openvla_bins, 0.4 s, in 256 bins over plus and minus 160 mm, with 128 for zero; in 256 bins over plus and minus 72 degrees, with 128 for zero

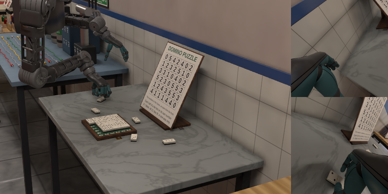R -230 5 2158, -2 94 33, 88 17 -44, 18, tips 17 24 107, 17 70 108, 6 43 74, -10 40 66. L -170 -216 2372, -2 94 34, -100 -4 5, 96, tips 15 12 123, 21 -106 124, 4 -106 125, -13 -107 122. Camera 755, 2 -94 -34

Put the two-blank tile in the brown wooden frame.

129 138 133 128 128 128 49 128 128 128 128 128 128 128 128 128 128 128 128 128 128 128 128 128 128 255 128 128 128 128 128 128 128 128 128 128 128 128
